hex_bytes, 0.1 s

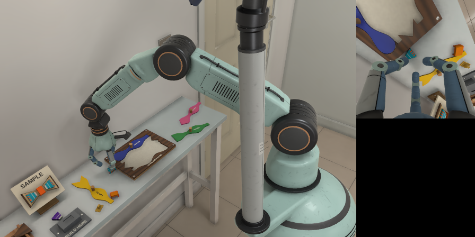R -307 866 904, -1 100 0, -37 -1 -93, 36, tips 0 -26 146, 22 13 146, -22 13 146. Base. Camera 927, -3 60 80, 100 5 0

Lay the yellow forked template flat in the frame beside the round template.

7EB91280280981084CBFE800800800800800800800800800800800800
